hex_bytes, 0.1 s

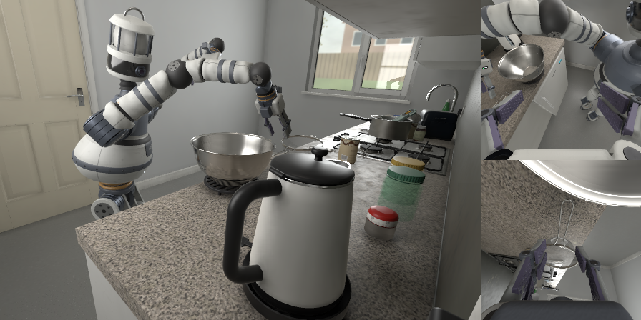R 150 183 876, 39 83 41, -82 11 56, 52. L -149 27 1068, -16 65 -74, -94 13 32, 120. Camera 1246, 2 32 95, 100 -5 0

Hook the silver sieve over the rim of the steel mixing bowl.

7EB80185D7EC7F688996E800800800800800800000
